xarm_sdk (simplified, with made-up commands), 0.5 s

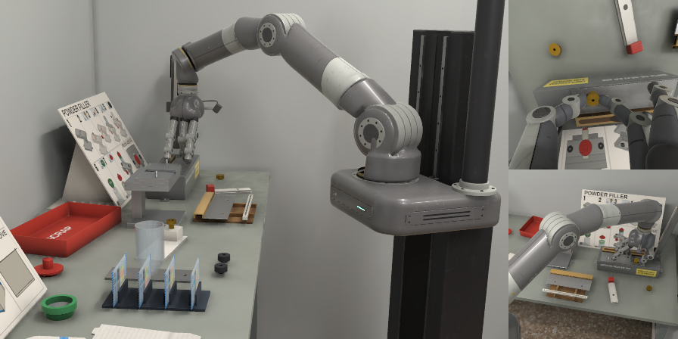R 361 -644 98, 2 5 -100, 49 87 5, 19, tips 0 -23 175, 30 101 173, 0 19 177, -30 103 173. Base. Camera 819 1273 493, -32 -92 -22, -94 33 2
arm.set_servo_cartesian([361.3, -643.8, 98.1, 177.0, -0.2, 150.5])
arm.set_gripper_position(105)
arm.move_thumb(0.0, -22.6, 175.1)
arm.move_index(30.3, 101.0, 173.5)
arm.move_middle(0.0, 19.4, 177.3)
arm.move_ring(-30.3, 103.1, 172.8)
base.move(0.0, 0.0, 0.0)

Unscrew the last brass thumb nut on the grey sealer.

arm.set_servo_cartesian([361.3, -644.8, 99.7, 176.9, -0.2, 117.6])
arm.set_gripper_position(156)
arm.move_thumb(0.0, -27.4, 175.2)
arm.move_index(30.3, 107.0, 170.5)
arm.move_middle(0.0, 23.9, 177.8)
arm.move_ring(-30.3, 108.1, 169.8)
base.move(-0.1, 0.0, 0.0)
